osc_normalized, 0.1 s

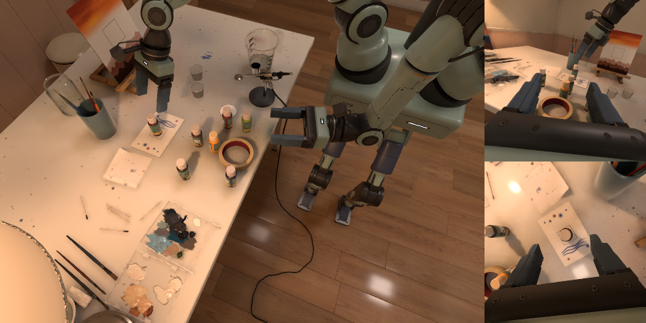R 306 -610 134, 35 -14 -93, -36 -93 1, 75. L 274 -275 147, 34 -94 0, -94 -34 0, 71. Camera 708 -182 713, -47 -20 -86, -39 92 0

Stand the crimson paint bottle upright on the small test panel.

[-0.019, 0.007, 0.063, -0.002, -0.002, -0.001, -0.71, 0.000, 0.000, 0.000, 0.000, 0.000, 0.000, -0.50]
